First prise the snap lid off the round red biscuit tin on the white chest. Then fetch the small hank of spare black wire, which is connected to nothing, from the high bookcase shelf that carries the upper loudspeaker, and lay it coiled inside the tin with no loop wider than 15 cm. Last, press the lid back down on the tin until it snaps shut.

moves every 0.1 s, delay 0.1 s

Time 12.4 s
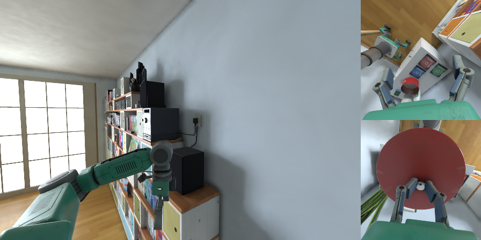C503 R577588270500600500441500581018e577481203 L484589367500600500506500600116e405563356 E554503

B516513500
B528522500
B534528500
B532527500
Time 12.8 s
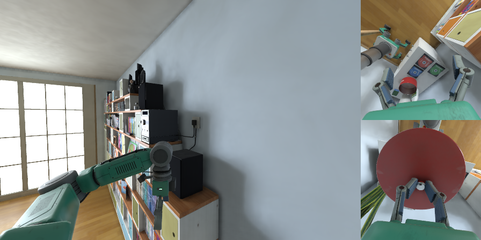C502 R577588272500600500441500581018e576481206 L484589368500600501506499600116e404563359 E555503

B522519500
B509508500
B501506500
B499512500
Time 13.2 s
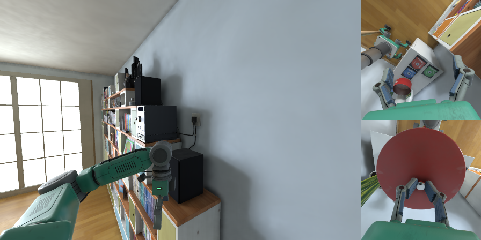C504 R577588269501600499441501581018e579480199 L484590365500600499506501600116e407563353 E555503

B500523500
B500535500
B500547500
B500555500
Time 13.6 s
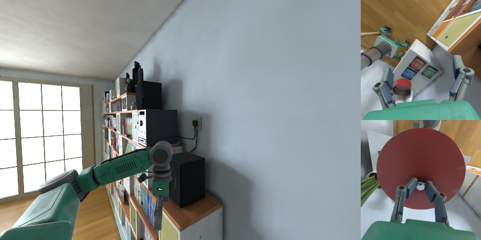C502 R576589272499600501441499581018e573481208 L483588368499600501507499600116e401564361 E554503

B500561500
B500564501
B501567501
B501568500
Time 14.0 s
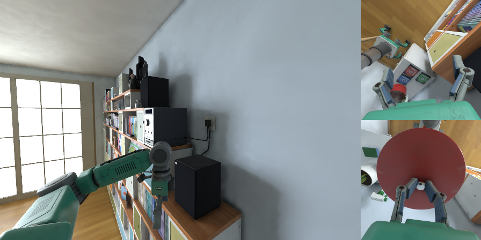C503 R576588271501600499441501581018e577481204 L483590368500600500506500600116e405564357 E555503

B501569500
B500570500
B500568501
B500566501
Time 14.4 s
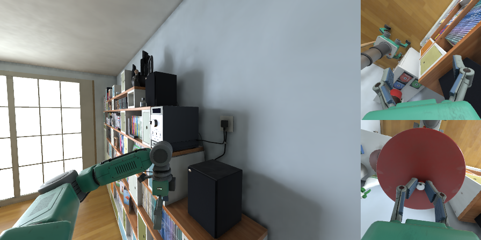C503 R577588270500600500441500581018e577481203 L484589367500600500506500600116e405563357 E554503

B500561501
B500555500
B501547500
B501539500
